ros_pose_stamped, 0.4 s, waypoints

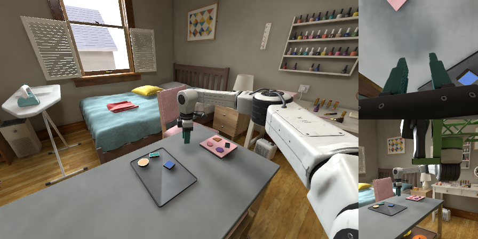R 763 -432 71, 0 0 -100, -62 79 0, 40. Base. Camera 488 115 482, 45 -78 -44, -87 -50 0
pose: {position: {x: 0.7627, y: -0.4321, z: 0.0710}, orientation: {x: 0.327, y: -0.945, z: 0.000, w: 0.001}}
gripper: {position: 0.0396}
base: {forward: 0.0000, left: 0.0000, turn_left: 0.000}

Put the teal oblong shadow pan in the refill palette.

pose: {position: {x: 0.8682, y: -0.3058, z: 0.0595}, orientation: {x: 0.374, y: -0.928, z: -0.001, w: 0.000}}
base: {forward: 0.0000, left: -0.0001, turn_left: 0.000}
